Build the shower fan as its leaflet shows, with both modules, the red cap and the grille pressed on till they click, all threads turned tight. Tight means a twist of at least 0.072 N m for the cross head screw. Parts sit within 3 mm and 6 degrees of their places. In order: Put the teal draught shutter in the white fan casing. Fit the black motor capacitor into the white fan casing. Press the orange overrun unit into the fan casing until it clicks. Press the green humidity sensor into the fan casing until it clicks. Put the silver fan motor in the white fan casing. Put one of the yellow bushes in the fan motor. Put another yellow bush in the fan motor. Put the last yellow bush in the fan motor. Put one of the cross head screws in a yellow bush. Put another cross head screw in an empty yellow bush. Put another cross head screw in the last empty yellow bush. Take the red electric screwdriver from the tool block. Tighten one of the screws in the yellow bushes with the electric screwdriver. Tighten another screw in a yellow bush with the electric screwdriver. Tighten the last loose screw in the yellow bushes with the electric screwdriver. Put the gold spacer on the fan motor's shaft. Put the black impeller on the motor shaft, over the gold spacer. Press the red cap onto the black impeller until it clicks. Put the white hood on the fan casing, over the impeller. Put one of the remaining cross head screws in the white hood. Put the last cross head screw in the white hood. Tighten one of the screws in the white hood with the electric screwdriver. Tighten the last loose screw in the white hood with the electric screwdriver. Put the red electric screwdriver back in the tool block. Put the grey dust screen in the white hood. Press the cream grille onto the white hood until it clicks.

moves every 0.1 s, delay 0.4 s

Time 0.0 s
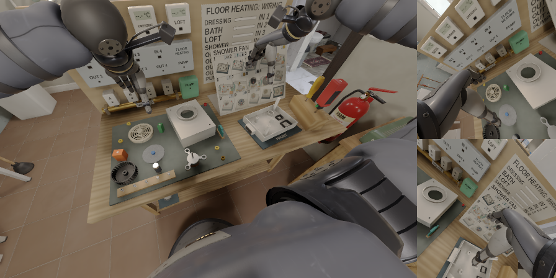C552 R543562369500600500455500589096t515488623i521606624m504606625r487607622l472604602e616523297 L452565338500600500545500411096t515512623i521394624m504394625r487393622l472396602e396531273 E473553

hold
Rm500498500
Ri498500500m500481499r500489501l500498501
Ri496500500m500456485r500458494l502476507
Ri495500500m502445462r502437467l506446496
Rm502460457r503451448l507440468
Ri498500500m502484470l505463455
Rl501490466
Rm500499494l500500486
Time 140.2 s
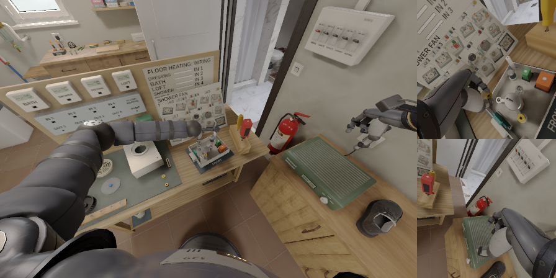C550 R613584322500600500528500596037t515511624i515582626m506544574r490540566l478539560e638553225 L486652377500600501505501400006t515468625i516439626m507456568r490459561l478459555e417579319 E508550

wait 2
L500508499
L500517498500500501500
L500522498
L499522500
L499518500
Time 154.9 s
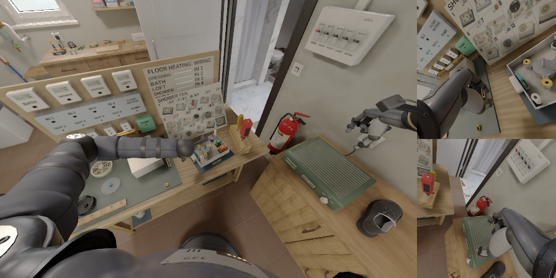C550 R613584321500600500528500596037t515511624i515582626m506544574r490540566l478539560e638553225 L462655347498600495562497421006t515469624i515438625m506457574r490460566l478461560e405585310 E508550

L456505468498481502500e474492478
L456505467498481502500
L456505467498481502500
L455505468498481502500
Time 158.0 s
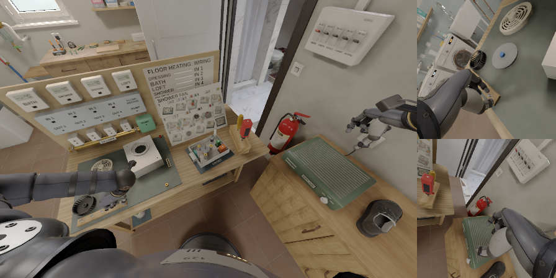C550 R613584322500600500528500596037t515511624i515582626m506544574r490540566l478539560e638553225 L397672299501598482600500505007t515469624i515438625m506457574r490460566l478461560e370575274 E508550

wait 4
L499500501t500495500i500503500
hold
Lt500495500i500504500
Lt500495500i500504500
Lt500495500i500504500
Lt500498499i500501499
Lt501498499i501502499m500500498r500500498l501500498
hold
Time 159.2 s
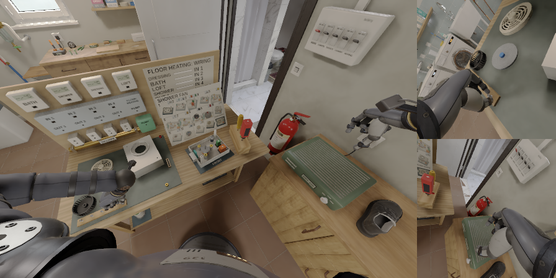C550 R613584322500600500528500596037t515511624i515582626m506544574r490540566l478539560e638553225 L397672299501598482600500505000t515464625i516441625m506457574r490460566l478461560e370575274 E508550

Lt501497499i501503499m500500497r500500497l501500498
Li500503499r500499498l500500498
hold
hold
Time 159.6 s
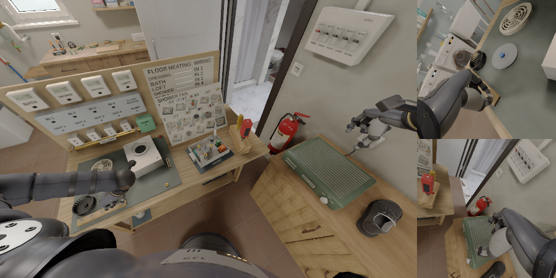C550 R613584322500600500528500596037t515511624i515582626m506544574r490540566l478539560e638553225 L397672299501598482600500505000t515463624i516442625m506457573r490460565l479461559e370575274 E508550

L500498500
L500496500
L500492500
L501489500
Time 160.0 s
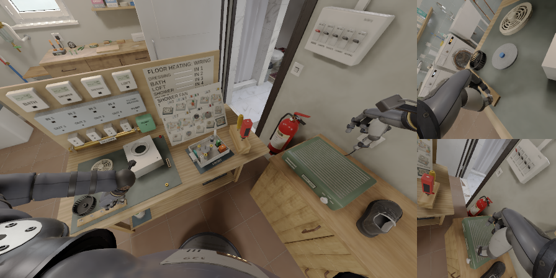C550 R613584322500600500528500596037t515511624i515582626m506544574r490540566l478539560e638553225 L397672299501598482600500505000t515463624i516442625m506457571r490459563l479461557e370575274 E508550

L504487504501501500500
L508486510500502500500
L518488522500506500500
L528492532500509500500
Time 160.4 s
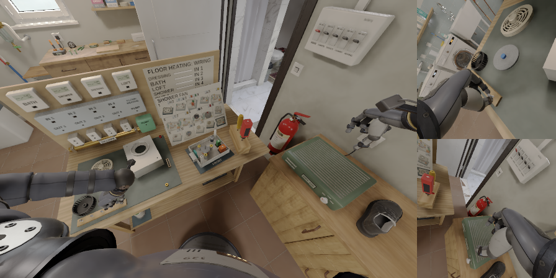C550 R613584322500600500528500596037t515511624i515582626m506544574r490540566l478539560e638553225 L397670299501598482600500505000t515463624i516442625m506457571r490459563l479461557e370574274 E508550

L534494539500510500500
L536494540500511501500
L537493540500511501500e525513533
L538492538500511500500
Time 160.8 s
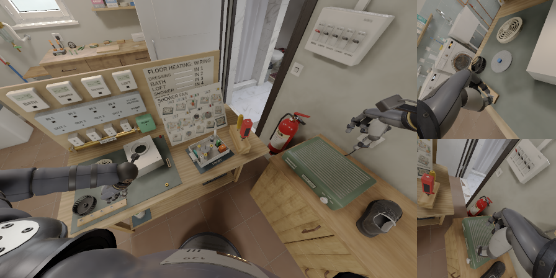C550 R613584322500600500528500596037t515511624i515582626m506544574r490540566l478539560e638553226 L402664306500599483600500499000t515463624i516442625m506457571r490459563l479461557e370574276 E508550

L540492536500512500500
L541493534501512500500
L543493532501511500500
L544493531500511500500e534505528
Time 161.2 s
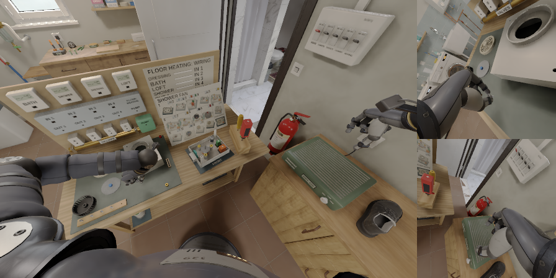C550 R613584322500600500528500596037t515511624i515582626m506544574r490540566l478539560e638553225 L418661323497598483598500483000t515463624i516442625m506457571r490459563l479461557e380581289 E508550

L545493529500512500500e535502527
L546492527501512500500e536501524
L548493524501511500500e537502521
L549493523500511499500e539501520
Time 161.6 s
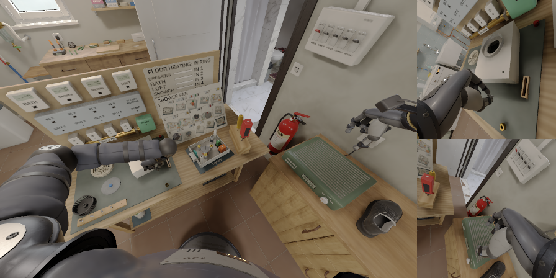C550 R613584322500600500528500596037t515511624i515582626m506544574r490540566l478539560e638553225 L436658337494598484594500466000t515463624i516442625m506457571r490459563l479461557e393585301 E508550

L549493521500512499500e540499518
L550492519501512500500e541498516
L551493516501511500500e542498513
L551493515500511500500e543497511
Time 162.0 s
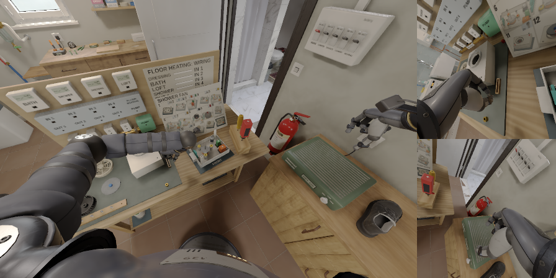C550 R613584322500600500528500596037t515511624i515582626m506544574r490540566l478539560e638553225 L456655349491598485587501450000t515463624i516442625m506457571r490459563l479461557e409586312 E508550

L549493513500510500500e541496508
L544494511501509499500e537497505
L531500508501507499500e527499502
L517505505501504500500
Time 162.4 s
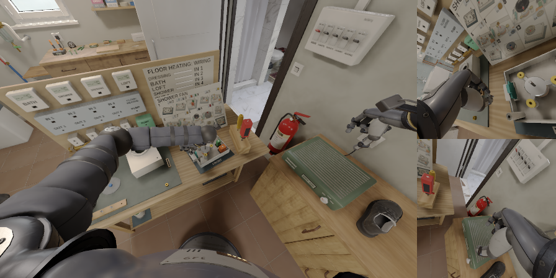C550 R613584322500600500528500596037t515511624i515582626m506544574r490540566l478539560e638553225 L478652357488598487577500436000t515463624i516442625m506457571r490459563l479461557e427586319 E508550

L507504502
L502501500500501499500
hold
hold
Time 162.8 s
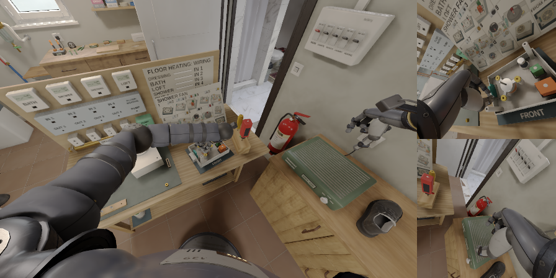C550 R613584322500600500528500596037t515511624i515582626m506544574r490540566l478539560e638553225 L494651361487598488569501427000t515463624i516442625m506457571r490459563l479461557e443584321 E508550

hold
hold
hold
hold
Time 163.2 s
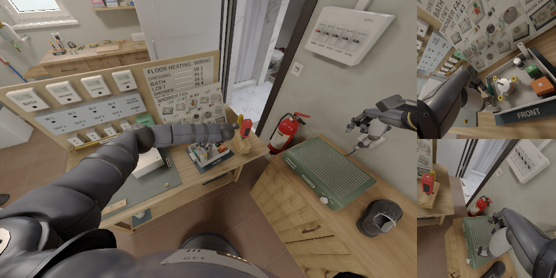C550 R613584322500600500528500596037t515511624i515582626m506544574r490540566l478539560e638553225 L496652361487599489568500426000t515463624i516442625m506457571r490459563l479461557e445585321 E508550

hold
L500504499501500503500
L501508499502500505500
L502513499503500505500
L502516499502500504500
L500514499
L500510500
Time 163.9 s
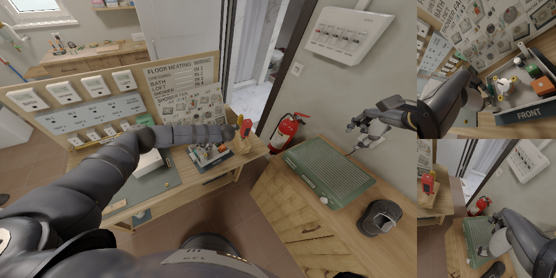C550 R613584322500600500528500596037t515511624i515582626m506544574r490540566l478539560e638553225 L496653361485598490568503426000t515463624i516442625m506457571r490459563l479461557e446585321 E508550

L499508500
L500507500
L500507500
L500508500
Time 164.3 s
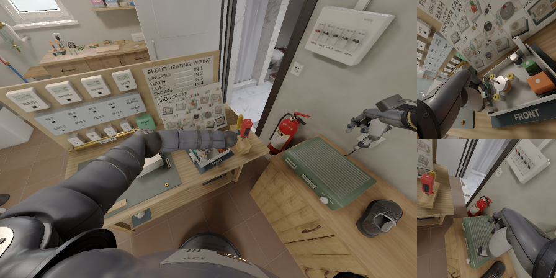C550 R613584322500600500528500596037t515511624i515582626m506544574r490540566l478539560e638553225 L496658361480598492567508427000t515463624i516442625m506457571r490459563l479461557e450588319 E508550

L500505500
hold
hold
Lt500498500i500501500
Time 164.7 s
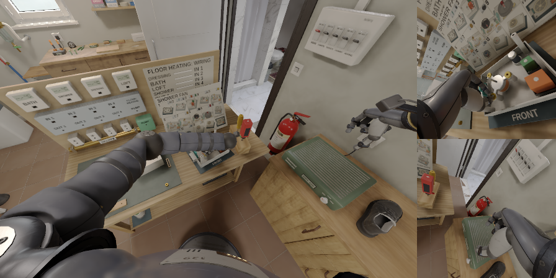C550 R613584322500600500528500596037t515511624i515582626m506544574r490540566l478539560e638553225 L496662361480598492567507427000t515463624i516442625m506457571r490459563l479461557e451590319 E508550

Lt501500500i500501500
Lt500502500i500499500
Lt500503500i500497500
Lt500503500i500496500
Lt500503500
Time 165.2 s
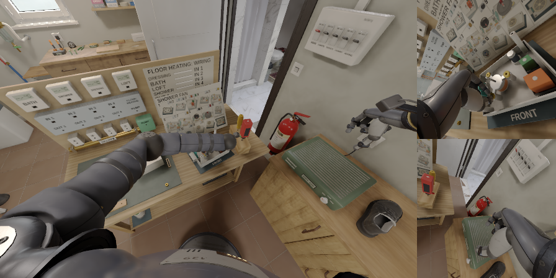C550 R613584322500600500528500596037t515511624i515582626m506544574r490540566l478539560e638553225 L496663361480598492567507426000t515463625i516442625m506457571r490459563l479461557e452590318 E508550

Lt500503500i499499500m500500502r500500502l500500501
Ll500500502
Li499500500m500500502r500500502
Lm500500502l501500502
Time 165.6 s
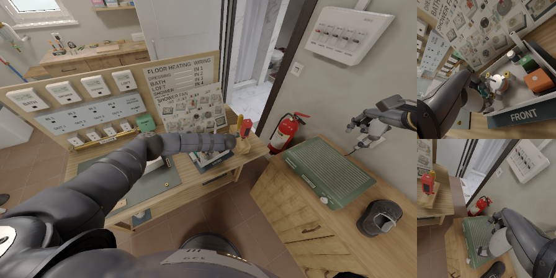C550 R613584322500600500528500596037t515511624i515582626m506544574r490540566l478539560e638553225 L496663361480598492567507426004t515466625i516439625m506457571r490459563l479461557e452590318 E508550

Li500499500r500501501
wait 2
L499489500
L495478500
L481474500e475485508
L465478499e462484507
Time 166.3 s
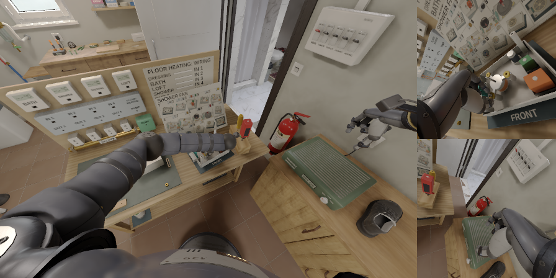C550 R613584322500600500528500596037t515511624i515582626m506544574r490540566l478539560e638553225 L496663361480598492567507426007t515469625i515438625m506457574r490460566l479461559e452590318 E508550

L453487499
L448497498
L446501498
L447502496e452492490
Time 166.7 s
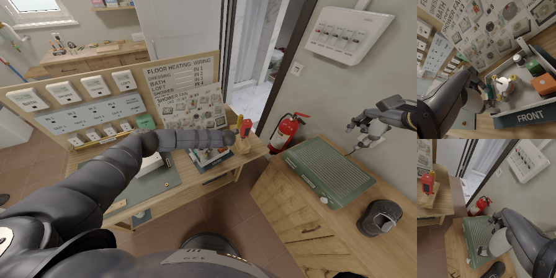C550 R613584322500600500528500596037t515511624i515582626m506544574r490540566l478539560e638553225 L492655361480598492567508426007t515469625i515438625m506457574r490460566l479461559e446587320 E508550

L447502493e454491488
L447502491e454491484
L448502487e456492481
L449502484500499500500e457491478
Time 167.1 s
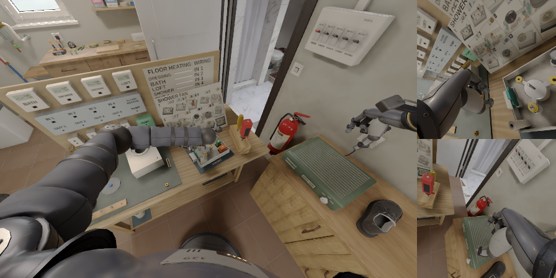C550 R613584322500600500528500596037t515511624i515582626m506544574r490540566l478539560e638553225 L471653360481598492567507426007t515469625i515437625m506457574r490460566l479461559e425584319 E508550

L450502481500497500500e460491476
L451502479500493500500
L458502476499489499500
L463501474499485499500
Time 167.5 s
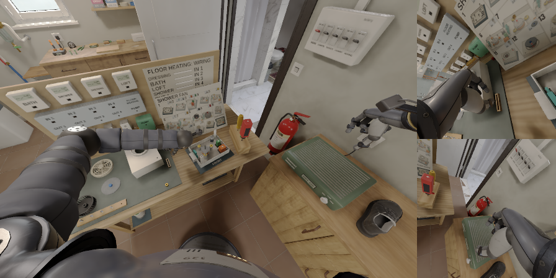C550 R613584322500600500528500596037t515511624i515582626m506544574r490540566l478539560e638553225 L448653357480598492567508426007t515469625i515437625m506457574r490460566l479461559e405580313 E508550

L464501470499483499500
L463502466500482499500
L463503462500482499500e477491474
L463504460499482498500e478488473
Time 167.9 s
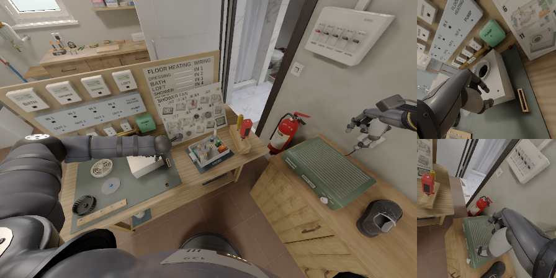C550 R613584322500600500528500596037t515511624i515582626m506544574r490540566l478539560e638553225 L428654348482598490574507433007t515469625i515437625m506457574r490460566l479461559e389576302 E508550

L466506459499482498500
L469507457499482499500
L472508456500482499500
L474509455500483498500
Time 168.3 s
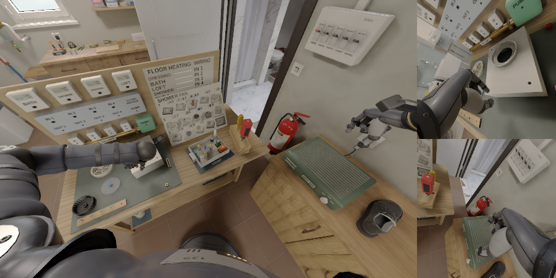C550 R613584322500600500528500596037t515511624i515582626m506544574r490540566l478539560e638553225 L412655333487598486589505455007t515469625i515437625m506457574r490460566l479461559e379574291 E508550

L475510456500484499500
L478509459500486499500
L483507468500489499500
L488504478499492499500
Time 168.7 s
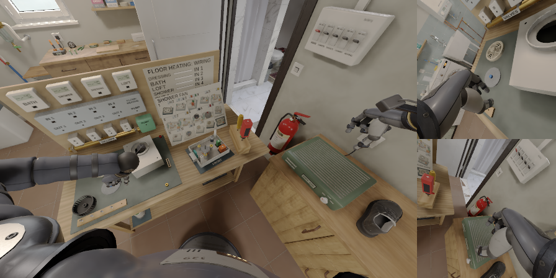C550 R613584322500600500528500596037t515511624i515582626m506544574r490540566l478539560e638553225 L399658314494598483598502480007t515469625i515437625m506457574r490460566l479461559e371569278 E508550

L494502489
L498501496500499500500
hold
hold
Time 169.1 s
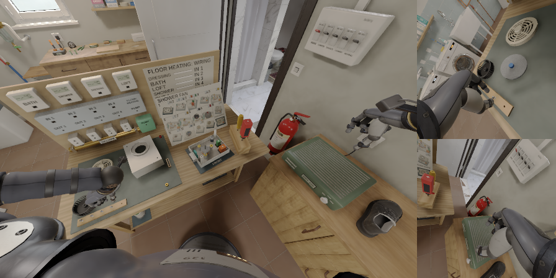C550 R613584322500600500528500596037t515511624i515582626m506544574r490540566l478539560e638553225 L389662298500599483600501501007t515469625i515437625m506457574r490460566l479461559e366565268 E508550

hold
hold
hold
hold
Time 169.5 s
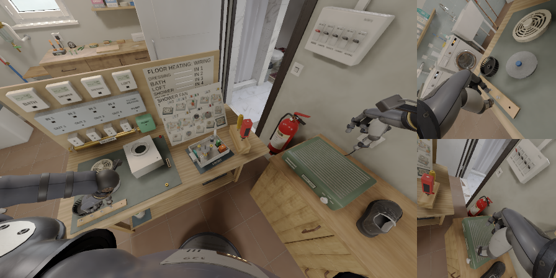C550 R613584322500600500528500596037t515511624i515582626m506544574r490540566l478539560e638553225 L388663294501599483600500505007t515469625i515437625m506457574r490460566l479461560e365563267 E508550

hold
L501508501
L501515501
L500517500
L500516500
L500513500
L500509500
L500505500
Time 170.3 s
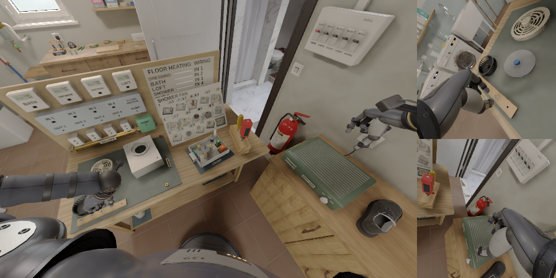C550 R613584322500600500528500596037t515511624i515582626m506544574r490540566l478539560e638553225 L388666295501598483600500505007t515469625i515437625m506457574r490460566l479461559e366566268 E508550

hold
hold
hold
hold
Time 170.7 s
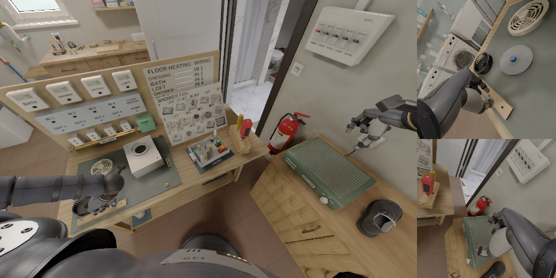C550 R613584322500600500528500596037t515511624i515582626m506544574r490540566l478539560e638553225 L388671295501598483600500505007t515469625i515437625m506457574r490460566l479461560e367569270 E508550

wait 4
L500500499
Lt500495500i500504500
L500500499t500494500
Lt500494500i500505500
Lt500495500i501505500
Li500503500
Lt500497499i500503499m500500499r500500499l500500499
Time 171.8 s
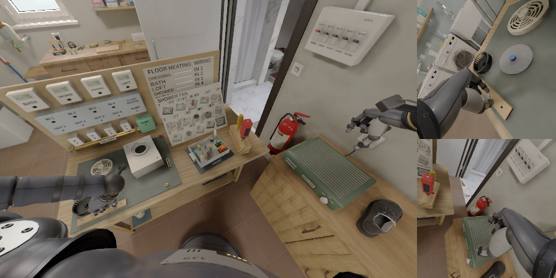C550 R613584322500600500528500596037t515511624i515582626m506544574r490540566l478539560e638553225 L388672295501598483600500505006t515468625i515438625m506457574r490460566l479461560e367569270 E508550

Lm500500498r500499498l500500498
Lm500500497
Lr500499498l500500498
hold
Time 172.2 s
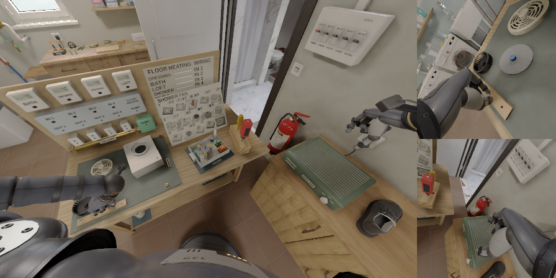C550 R613584322500600500528500596037t515511624i515582626m506544574r490540566l478539560e638553225 L388672294501598483600500505000t515463625i516442626m506457574r490460566l479461560e367569270 E508550

hold
L500498500
L500495500
L500492500
L501490500
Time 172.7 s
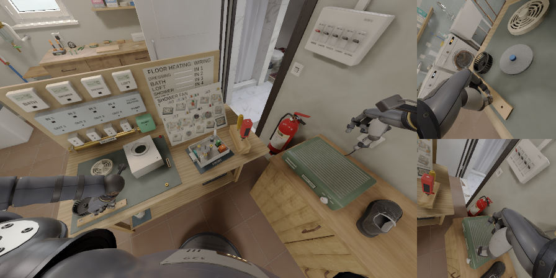C550 R613584322500600500528500596037t515511624i515582626m506544574r490540566l478539560e638553225 L388672294501598483600500505000t515463625i516442626m506457571r490459563l479461557e367569270 E508550

L504487503
L508486507499501500500
L519490515499506500500e505504513
L529494525500512500500e510511522
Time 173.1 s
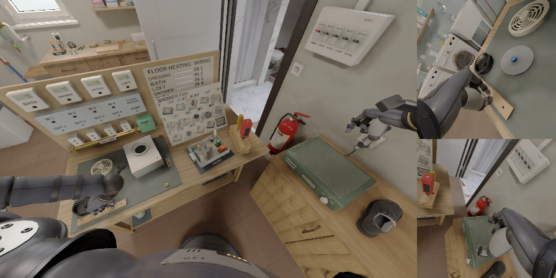C550 R613584322500600500528500596037t515511624i515582626m506544574r490540566l478539560e638553225 L388670294501599483600500505000t515463625i516442626m506457571r490459563l479461557e367568270 E508550

L536495531500514500500e514516527
L539495533500514500500e516516529
L541494534500515500500
L541494533500515500500
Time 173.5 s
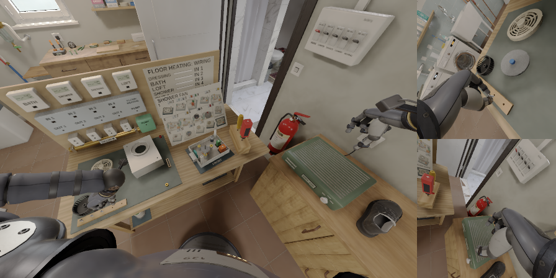C550 R613584322500600500528500596037t515511624i515582626m506544574r490540566l478539560e638553225 L392665298500598482600500501000t515463625i516442626m506457571r490459563l479461557e367567271 E508550

L540495533500514500500
L540495533500514500500
L540495533500514500500
L540494534501514500500e527505529
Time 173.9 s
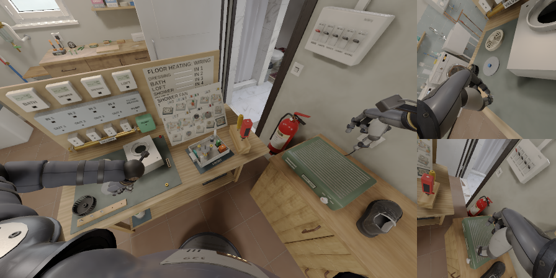C550 R613584321500600500528500596037t515511624i515582626m506544574r490540566l478539560e638553225 L408662312496598482598500479000t515463625i516442626m506457571r490459563l479461557e374574283 E508550

L540494534501514499500e528502528
L540494533500515499500
L540495532500515500500
L540494533500514500500
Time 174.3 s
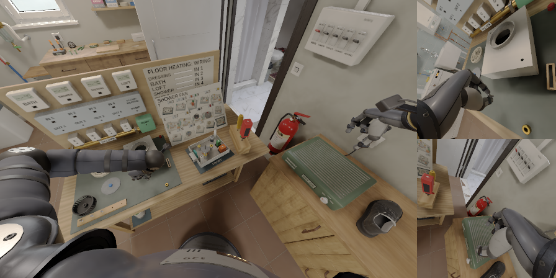C550 R613584322500600500528500596037t515511624i515582626m506544574r490540566l478539560e638553225 L426660326492598483591500459000t515463625i516442626m506457571r490459563l479461557e385580296 E508550

L540494534500514500500
L540494534501514500500t501497499i500502499m500500499e532496520
L540494533501514499500e532495518
L539494533500515499500e531495516
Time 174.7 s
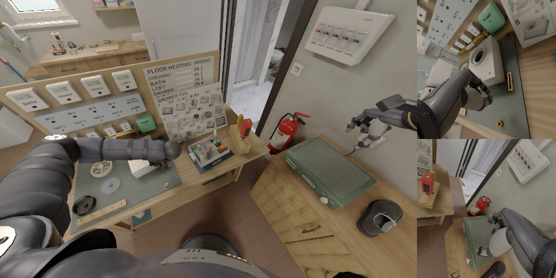C550 R613584322500600500528500596037t515511624i515582626m506544574r490540566l478539560e638553225 L443657341489598485580500440000t515463625i516442626m506457571r490459563l479461557e398581307 E508550

L539495533500515500500e532496514
L539495532501514500500e533497512
L537494531501513499500e531496510
L534495528501512499500
